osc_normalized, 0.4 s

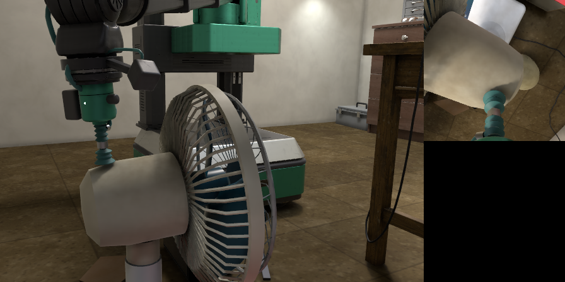R 827 -572 381, 0 7 -100, 59 -81 -5, 40. Camera 1303 -666 500, -87 44 -19, 45 89 1

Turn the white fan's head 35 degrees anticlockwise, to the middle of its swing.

[-0.001, -0.024, 0.320, 0.000, 0.000, 0.000, -1.00]
